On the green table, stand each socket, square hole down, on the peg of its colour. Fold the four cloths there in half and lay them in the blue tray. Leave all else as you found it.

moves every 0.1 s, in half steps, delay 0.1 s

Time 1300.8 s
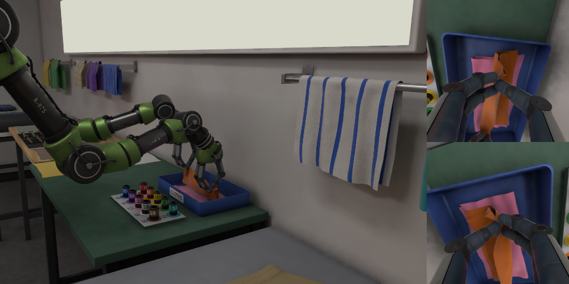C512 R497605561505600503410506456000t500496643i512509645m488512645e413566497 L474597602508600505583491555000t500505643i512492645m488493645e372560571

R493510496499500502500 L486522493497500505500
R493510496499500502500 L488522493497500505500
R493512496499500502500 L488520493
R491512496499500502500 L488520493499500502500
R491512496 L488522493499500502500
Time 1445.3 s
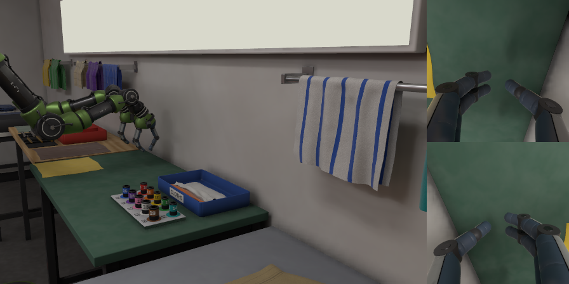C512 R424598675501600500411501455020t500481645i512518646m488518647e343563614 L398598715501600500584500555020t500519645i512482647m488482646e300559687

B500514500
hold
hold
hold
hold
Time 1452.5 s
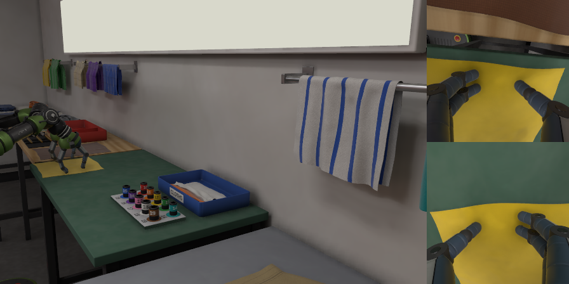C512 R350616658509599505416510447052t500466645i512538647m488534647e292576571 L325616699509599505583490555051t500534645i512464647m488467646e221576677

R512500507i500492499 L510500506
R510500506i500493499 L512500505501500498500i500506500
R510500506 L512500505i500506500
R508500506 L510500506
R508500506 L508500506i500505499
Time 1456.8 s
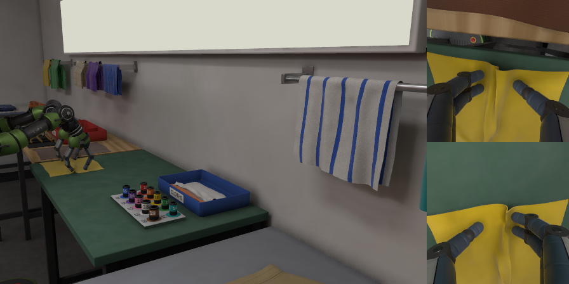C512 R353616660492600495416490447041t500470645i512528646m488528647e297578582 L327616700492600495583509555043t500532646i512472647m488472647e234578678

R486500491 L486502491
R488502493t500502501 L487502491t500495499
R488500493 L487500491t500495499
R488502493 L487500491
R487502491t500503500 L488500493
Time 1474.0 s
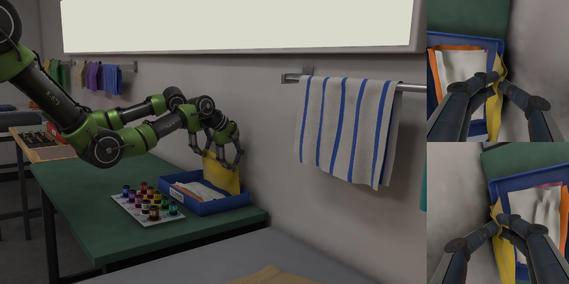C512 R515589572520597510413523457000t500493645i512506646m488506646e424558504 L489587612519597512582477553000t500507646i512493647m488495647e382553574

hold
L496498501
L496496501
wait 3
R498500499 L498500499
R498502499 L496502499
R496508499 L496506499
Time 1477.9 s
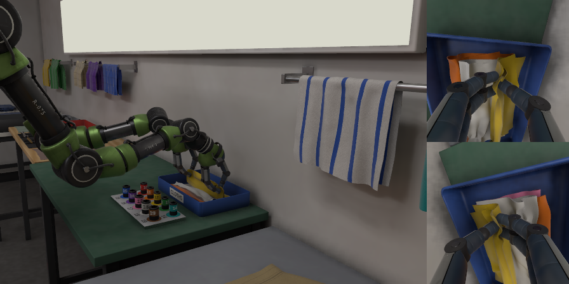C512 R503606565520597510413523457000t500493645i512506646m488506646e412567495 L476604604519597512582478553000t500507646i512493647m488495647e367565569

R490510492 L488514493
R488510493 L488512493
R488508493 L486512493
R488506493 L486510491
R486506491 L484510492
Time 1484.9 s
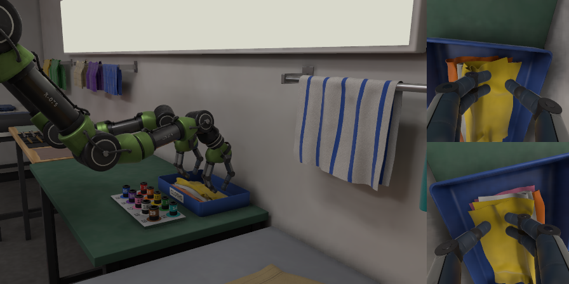C512 R503607567500600500411500455020t500481646i512518647m488519647e422559503 L477606606511599507583487554020t500519645i512482647m488482646e373560572

R500514502 L500514502
R495514497 L500514500503500497500
R492514494 L500514498
R487512491 L498512499501500498500
R487506489 L498510499501500498500
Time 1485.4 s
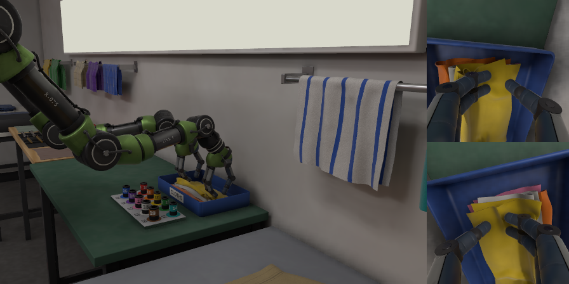C512 R503611567500600500410500455020t500481646i512518647m488519647e422559503 L478609607514599509583484554020t500519645i512482647m488482646e372561571

R485502487 L498506500
R483500488 L498506499
R483496488
R483496488 L498502499
R483496488 L498502500
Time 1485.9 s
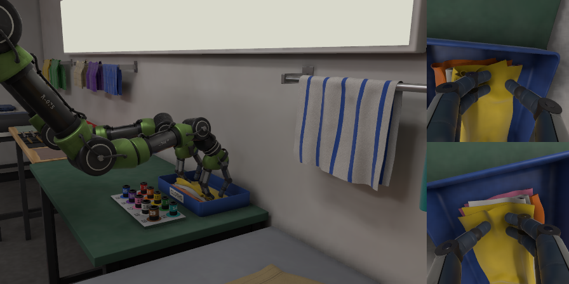C512 R501611565500600500410500455020t500481646i512518647m488519647e419562500 L478611607515598510583482554020t500519645i512482647m488482646e371561571

R483498488
R483498488 L498500500
R483500488 L498500499
R485498487
R483498488 L498500499
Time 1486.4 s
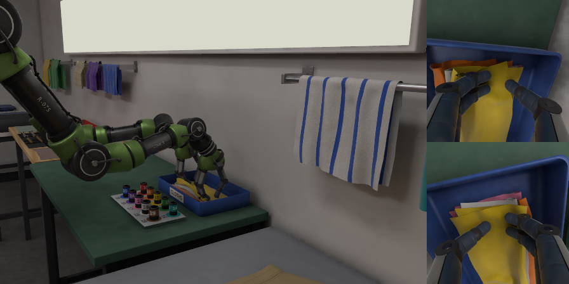C512 R497611562500600500411500455020t500481646i512518647m488519647e416565498 L478612607515598510583482554020t500519645i512482647m488482646e371561571

R485498487
R486500491 L498500500
R490500492
R493500496
R495498497
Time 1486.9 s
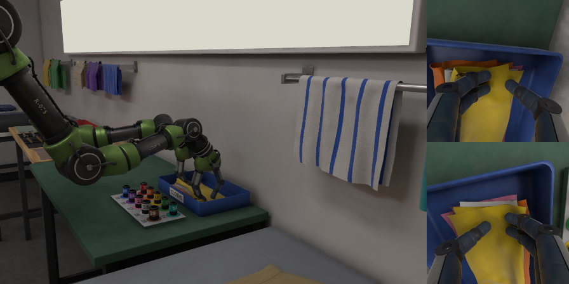C512 R494611560500600500410500455020t500481646i512518647m488518647e413567496 L478612607515598510583482554020t500519645i512482647m488482646e371561571

hold
L498498499
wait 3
L498500499
L498502500
L498504500
hold
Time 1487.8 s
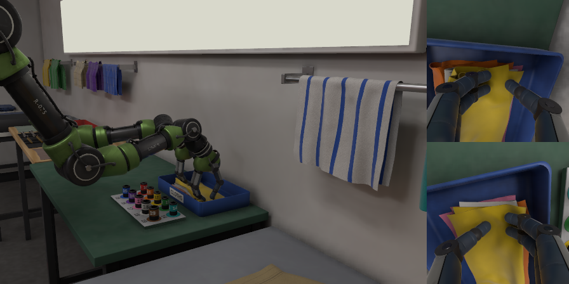C512 R494611560500600500411500455020t500481646i512518647m488518647e413567495 L478613607515598510583482554020t500519645i512482647m488482646e371562571

L500502500
L502500501
L504500501
L507498502
L509498504
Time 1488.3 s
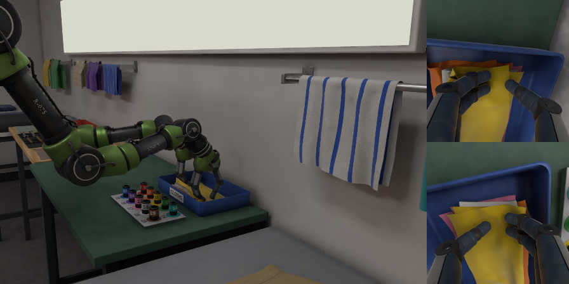C512 R494611560500600500410500455020t500481646i512518647m488518647e413567495 L479613607514598510583483554020t500519645i512482647m488482646e372561571

L512496505
L512498505
L511498503
L509498504i500501500
L511496503
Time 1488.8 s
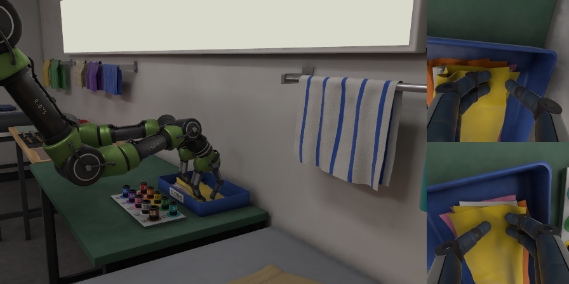C512 R494611560500600500410500455020t500481646i512518647m488518647e413567495 L481613608514598510583483554020t500519645i512482647m488482646e375559572

L509496504
L509498504
L507498504
L505498503
hold
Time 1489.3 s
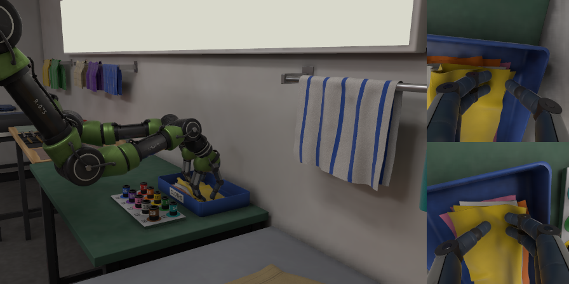C512 R494611560500600500410500455020t500481646i512518647m488518647e413567495 L484613609514598510583483554020t500519645i512482647m488482646e377557573

Li500499500
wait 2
R498494499 L498496499
R498490499 L498490499
R498480500 L498482499
R500472500 L496474499
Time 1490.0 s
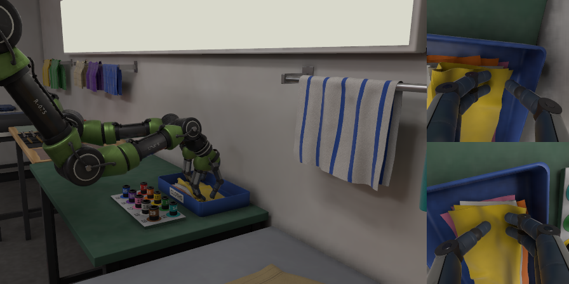C512 R494610560500600500411500455020t500481646i512518647m488518647e413567495 L485612610515598510583482554020t500519645i512482647m488482646e378556573

R509468502501500498500 L491468498498500500500
R519468504503500495500 L485464497
R530474505504500493500 L477466497499500502500
R534480506506500490500 L470472497499500502500
R534484506505500488500 L468478495497500503500
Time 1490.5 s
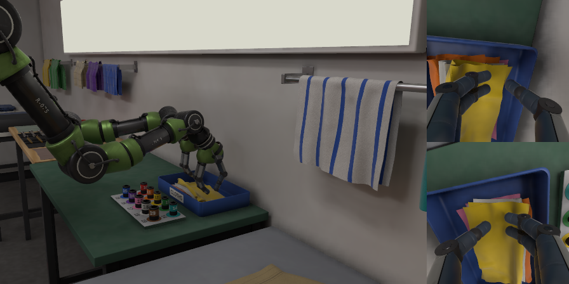C512 R498604560503600502411504455020t500481646i512518647m488518647e415566496 L482605609514599509583483554020t500519645i512482647m488482646e376558573

R528486506504500491500 L470482495497500503500
R522488505502500493500 L476486495
R513492503503500495500 L485492495
hold
L498496499
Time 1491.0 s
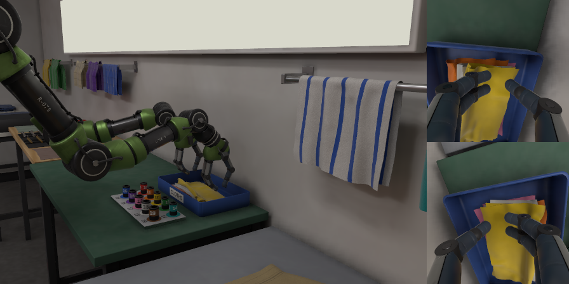C512 R504602562509599505411510456020t500481646i512518647m488518647e417564497 L477602608513599507583485554020t500519645i512482647m488482646e372561572

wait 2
R498498500 Lt500497501i500501501m500500501
Lt500484501i500500504m500500505
Lt500464497i500506506m500506506
Lt500449486i500509507m500509507
Lt500457484m500509504
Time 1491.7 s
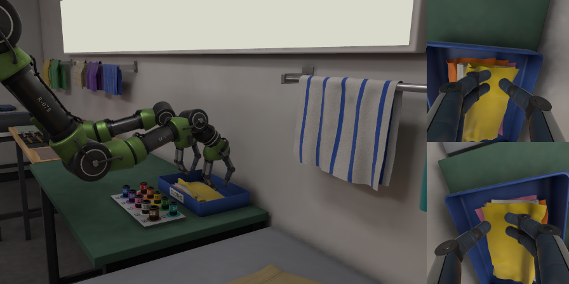C512 R504602562509599505411511456020t500481646i512518647m488518647e417564497 L477602608512599507583486554005t500503647i512482651m488482651e372561572

Lt500474486
Lt500478484i500512499
Lt500486490i500510498m500510498
Lt500491493i500524489m500523489
Lt500505499i500517474m500516474
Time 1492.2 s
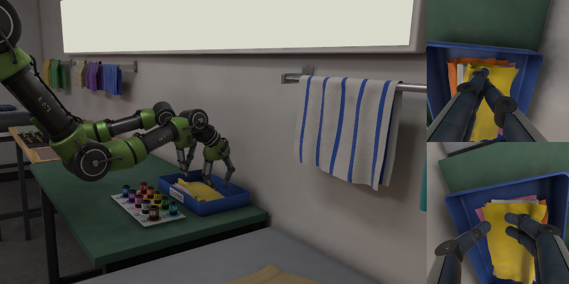C512 R504602562509599505411511456020t500481646i512518647m488518647e417564497 L477602608512599507583486554000t500479644i512477658m488478657e372561572

Lt500514500i500513459m500513459
Lt500518501i500502459m500506461
Lt500517503i500498473m500498473
Lt500519508i500498487m500498483
Lt500519511i500499491m500500488
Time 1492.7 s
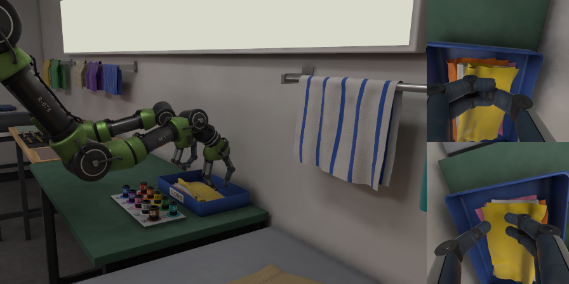C512 R504602562509599505411511456020t500481646i512518647m488518647e417564497 L477602608512599507583486554000t500477632i512489623m488489623e372561572

Li500499493m500499490
L496500501500500502500t500521515
L495502503501498504500t500522516i500499495
L493510506504498507500i500499495
L490518509505498513500i500498495m500499492
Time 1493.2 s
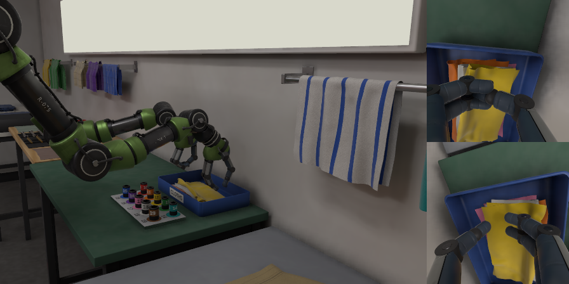C512 R504602562509599505411511456020t500481646i512518647m488518647e417564497 L477602609511599508583487554000t500475625i512486618m488487618e372560572

L486524510508500517500t500523517
L484526512509500519500i500498495
L486524512508500517500t500524517m500498492
L490516509505498513500i500498495
L493510506m500498492
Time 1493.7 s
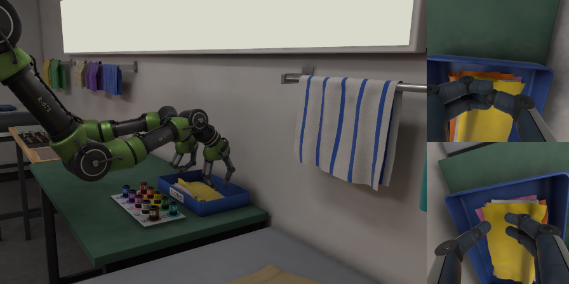C512 R504602562509599505411511456020t500481646i512518647m488518647e417564497 L474608611498599513584494554000t500475624i512486618m488486617e375558573

Lt500528521m500498492
hold
Lt500528520i500498495
Lt500526519
Lt500524518
L498498499t500514510m500499492
Lt500513510i500499495m500500492
Lt500512510i500500495
Lt500512510m500501493
Lt500511510i500501496m500502493
Lt500511510
Li500501496
Lm500502493
Lt500510510
Li500502496
hold
Lm500503493
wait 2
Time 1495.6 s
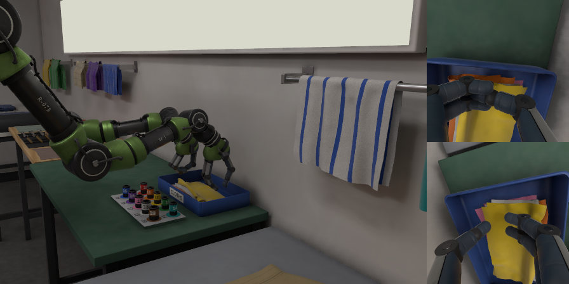C512 R504602562509599505411511456020t500481646i512518647m488518647e417564497 L473609612496599514583495555000t500475622i512487616m488486616e377557573

Li500503501
hold
Li500503501
Lt500510509i500504501
Lt500510509i500504501
Lt500510509i500504501
Lt500510509i500504501
Lt500510509i500504501
Lt500510509i500504501
Lt500510509i500504501
Li500504501
Lt500510509i500504501
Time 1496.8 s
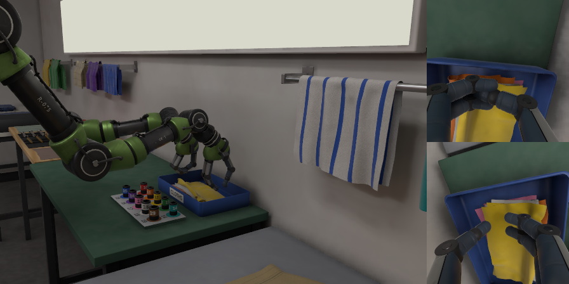C512 R504602562509599505411511456020t500481646i512518647m488518647e417564497 L473609612496599514583495555000t500478625i512492622m488489618e377557573

Li500504501
Lt500510509i500504501
L498494499i500503501
L497488497500502498500i500503501
L498478492497502495500i500503501
L497472488494502491500
L497466486492500492500i500503502
L495466487490502492500t500510509
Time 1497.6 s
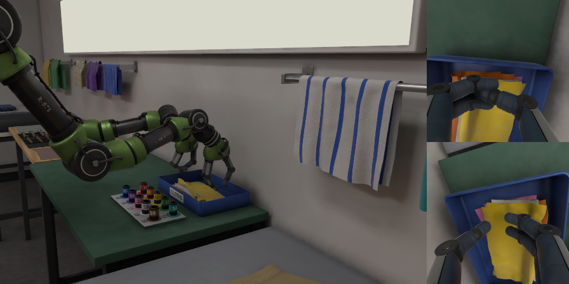C512 R504602562509599505411511456020t500481646i512518647m488518647e417564497 L473607611498599513584494554000t500478625i512492624m488489618e375558573

L498470490492502494500i500502502
L498480492495500495500
Li500502502
hold
Li500501502
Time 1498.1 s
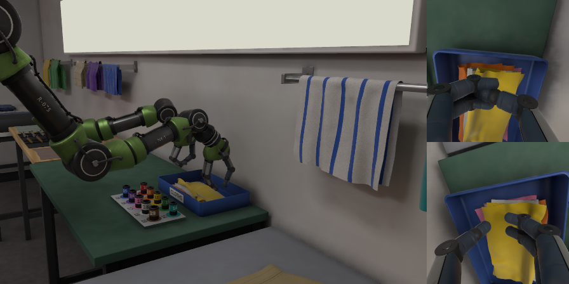C512 R504602562509599505411511456020t500481646i512518647m488518647e417564497 L473601609504600507584493554000t500478625i512493625m488490618e374560573

hold
Li500501502
Lt500511509m500498494
Lt500519514i500496506m500495502
Lt500545525i500473521m500478521
Lt500577524i500447523m500451529
Lt500589516i500434516m500436523
Lt500586510m500439517
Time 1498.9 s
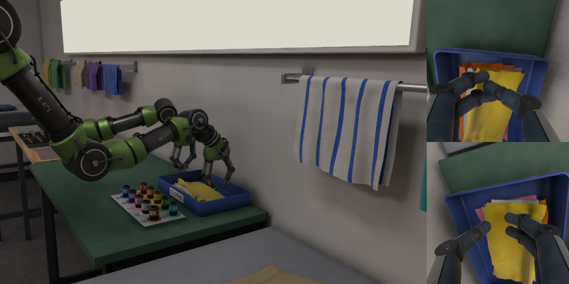C512 R504602562509599505411511456020t500481646i512518647m488518647e417564497 L473601608504600507584493554000t500495640i512463650m488495637e374560573

Lm500454498
Lt500518495m500483496
Li500498498
Lt500504497i500496498m500496497
Lt500499500i500500499m500506502
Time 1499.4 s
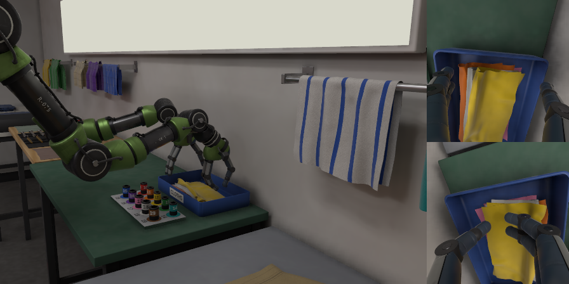C512 R504602562509599505411511456020t500481646i512518647m488518647e417564497 L473601608504600507584493554126t500575646i512426647m488425647e374560573

Lt500486505i500510504m500510504
Lt500486505i500510504m500510504
Lt500486504i500510503m500510503
Lt500485503i500510503m500510503
Lt500485502i500510502m500510502
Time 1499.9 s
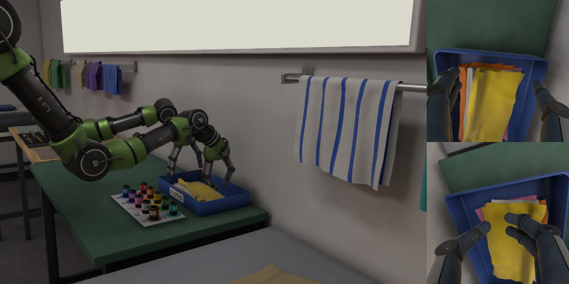C512 R504602562509599505411511456020t500481646i512518647m488518647e417564497 L473601608504600507584493554110t500562650i512434650m488436650e374560573

Lt500485502i500510502m500510502
Lt500488501i500511502m500510502
Lt500491500i500511501m500510501
Lt500494499i500511501m500511501
Lt500495499i500511501m500511501
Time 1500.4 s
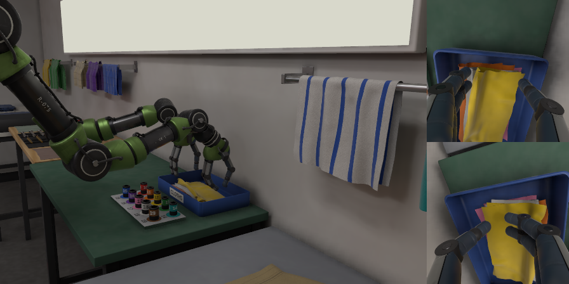C512 R504602562509599505411511456020t500481646i512518647m488518647e417564497 L473601608504600507584493554071t500540652i512452653m488453653e374560573

Lt500495499i500511500m500510500
Lt500495499i500509500m500510500
Lt500495498i500507499m500510499
Lt500495498i500506499m500510499
L498500500501500498500t500495498m500510499
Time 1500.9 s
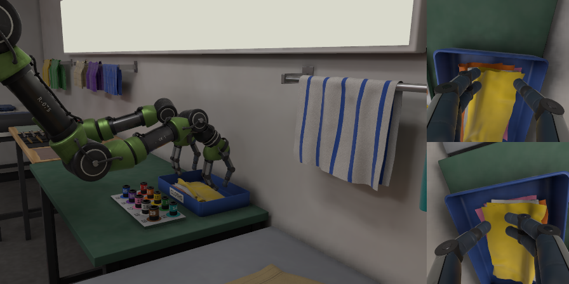C512 R504602562509599505411511456020t500481646i512518647m488518647e417564497 L473601608504600507584493554048t500532650i512466653m488468653e374560573

L500502502503500495500t500495498i500504499m500510498
L503504503505500495500t500495498i500504499m500510498
L505506503506500492500t500495498i500504499m500510498
L505508505506500492500t500495498i500504499m500510498
L505508505508500490500i500503499m500510497
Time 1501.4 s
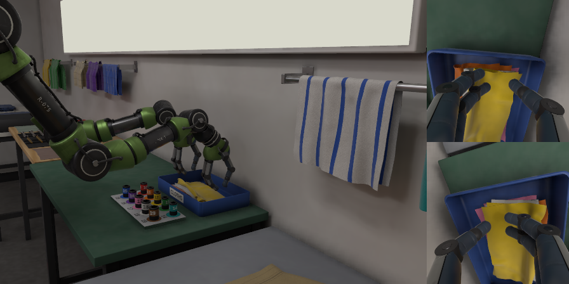C512 R504602562509599505411511456020t500481646i512518647m488518647e417564497 L474602609507599510583488554030t500525647i512472652m488483651e373560572

L505508505508500492500i500503499m500510497
L505508505508500492500i500503499m500510497
L505508505506500492500i500503499m500508497
L505508505506500490500i500502499
L507508504508500490500i500502499m500503498
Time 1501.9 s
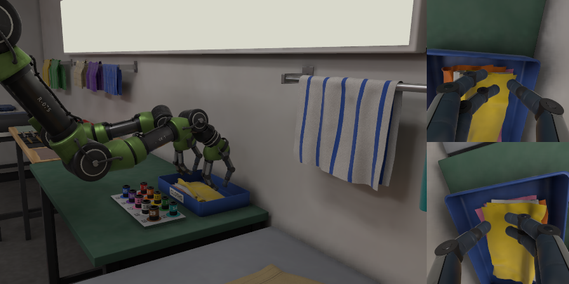C512 R504602562509599505411511456020t500481646i512518647m488518647e417564497 L476604611514598516582480553018t500522646i512476650m488497647e371562571

L505508503508500492500i500502499m500502498
L505506503506500492500i500502499m500502498
L502504501i500502499m500502498
L500504502503500495500i500502499m500502498
Li500502499m500502498
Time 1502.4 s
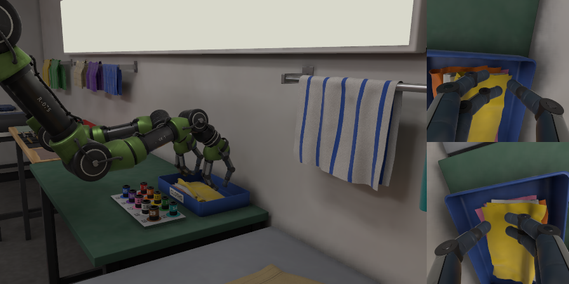C512 R504602562509599505411511456020t500481646i512518647m488518647e417564497 L478606611519596520581473552015t500522646i512479649m488501643e369563570

Li500502499m500502498
Li500502499m500502498
Li500501499m500502498
Li500501499m500502498
Lm500502498
L500502500m500502498
L500508500m500501498
L498510500m500501498
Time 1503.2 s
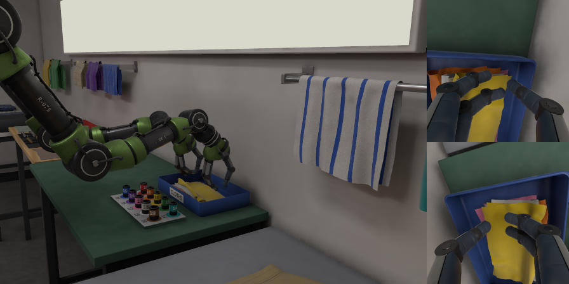C512 R504602562509599505411511456020t500481646i512518647m488518647e417564497 L478606612520596521581472552011t500522646i512482647m488505639e368563570

L498512499m500501498
L498512499m500502498
L498512499m500502498
L498512500m500502498
L498512500m500501498
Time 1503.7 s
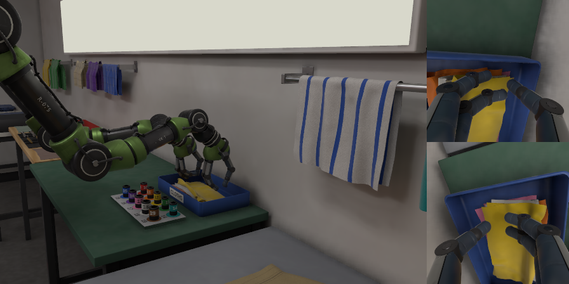C512 R504602562509599505411511456020t500481646i512518647m488518647e417564497 L478609612520596521581472552010t500522646i512482647m488508636e369563570

L500512500m500501498
L500512500m500501498
L498512499m500501498
L498510499m500501498
L498508499m500501498
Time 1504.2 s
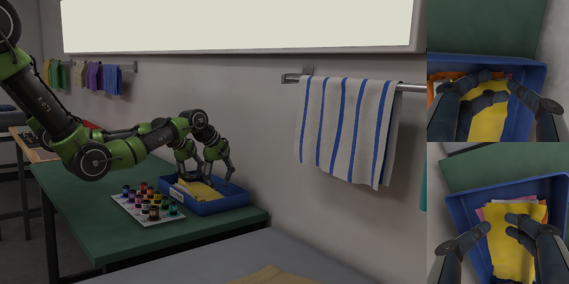C512 R504602562509599505411511456020t500481646i512518647m488518647e417564497 L478613612520596521581472552009t500522646i512482647m488510633e369563570

Lm500501498
L498502500
hold
hold
hold
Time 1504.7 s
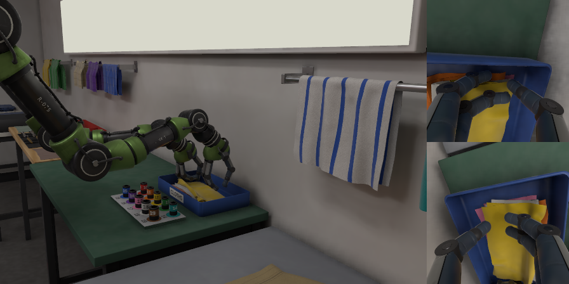C512 R504602562509599505411511456020t500481646i512518647m488518647e417564497 L478614612520596521581472552008t500522646i512482647m488511630e369563570

L498500499
hold
L498502499
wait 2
L500498500
L500498502
L503498503
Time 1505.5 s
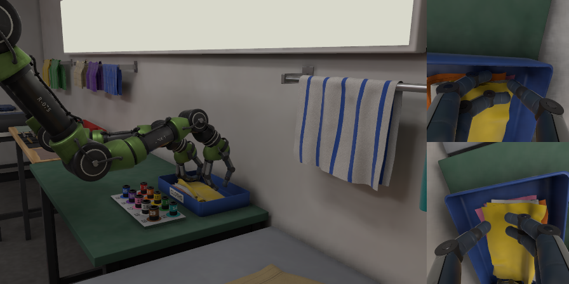C512 R504602562509599505411511456020t500481646i512518647m488518647e417564497 L478614612520596521581472552008t500522646i512483647m488511630e369563570

L505498503
L507498504
L507498504
L507498504
L507496504
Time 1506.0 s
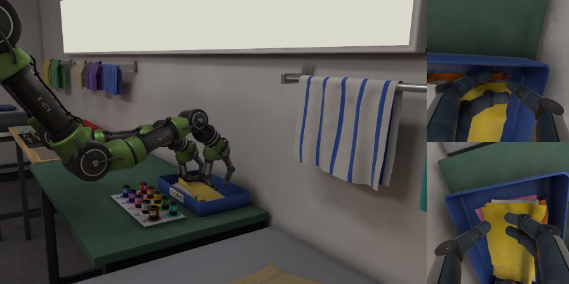C512 R504602562509599505411511456020t500481646i512518647m488518647e417564497 L480614612520596521581472552008t500522646i512482647m488511630e370562571

L507496504
L507498504
L507498504
L507498504
L505498505
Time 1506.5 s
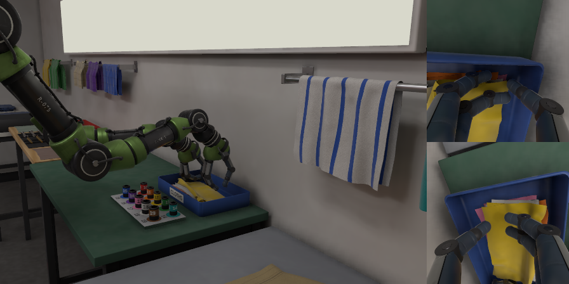C512 R504602562509599505411511456020t500481646i512518647m488518647e417564497 L482614614520596521581472552008t500522646i512482647m488511630e373560572

L503500503
hold
hold
hold
L498496499
L495492497
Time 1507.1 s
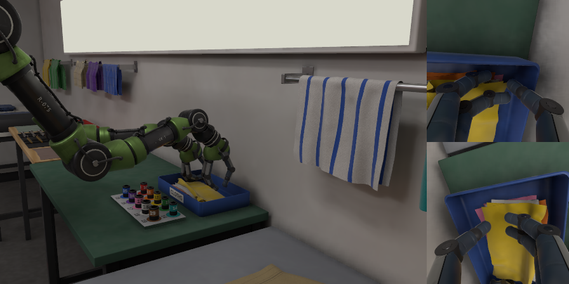C512 R504602562509599505411511456020t500481646i512518647m488518647e417564497 L483614614520596521581472552008t500522646i512482647m488511630e374559572

L493490496
L488490495
L486494495
L485494495
L486496493
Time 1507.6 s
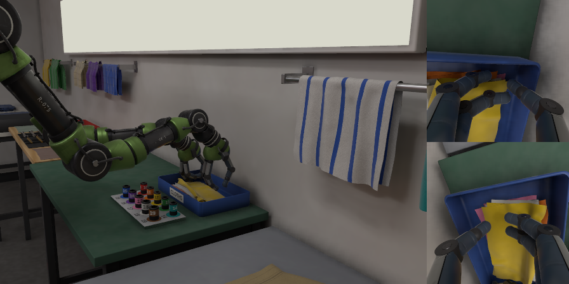C512 R504602562509599505411511456020t500481646i512518647m488518647e417564497 L482613614520596521581472552008t500522646i512482647m488511630e372561572

L486500493
L488502493
L488504495
L491504496
L493506498
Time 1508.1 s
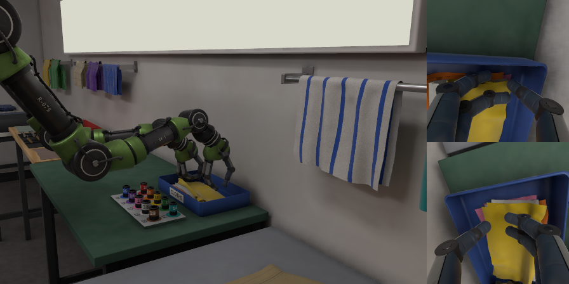C512 R504602562509599505411511456020t500481646i512518647m488518647e417564497 L479613612520596521581472552008t500522646i512482647m488511630e370563571

L496506499
L498504499
L498504499
hold
L498502500
L498498500
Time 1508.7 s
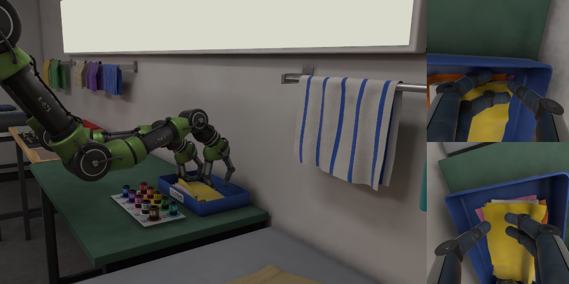C512 R504602562509599505411511456020t500481646i512518647m488518647e417564497 L479615612520596521581472552008t500522646i512483646m488511630e369563571

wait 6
L498502500
hold
L498502500
hold
L500502500
L500502502
L502502501
